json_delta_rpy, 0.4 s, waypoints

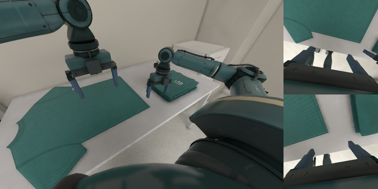R 394 -355 128, -2 14 -99, -12 -98 -14, 110. L 409 -79 268, 0 0 -100, 0 -100 0, 110. Base. Head -34 40. Camera 99 -48 472, 63 -43 -65, -56 -83 0

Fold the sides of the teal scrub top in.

{"right": {"position": {"x": 27.4, "y": 37.0, "z": -2.8}, "rotation": {"roll": -8.0, "pitch": -1.1, "yaw": 5.5}}, "left": {"position": {"x": 0.0, "y": 0.1, "z": -0.5}}, "base": {"forward": 0.0, "left": 0.2, "turn_left": 0.0}}
